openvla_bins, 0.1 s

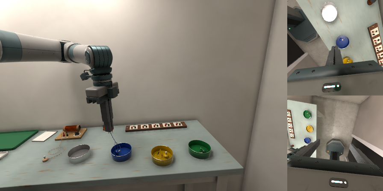R 86 -135 98, 5 96 26, 4 26 -96, 128. L -131 122 507, 6 96 27, 32 -28 91, 3. Camera 405, -6 -96 -27

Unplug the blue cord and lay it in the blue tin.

128 128 128 128 128 128 255 123 129 139 128 128 128 0
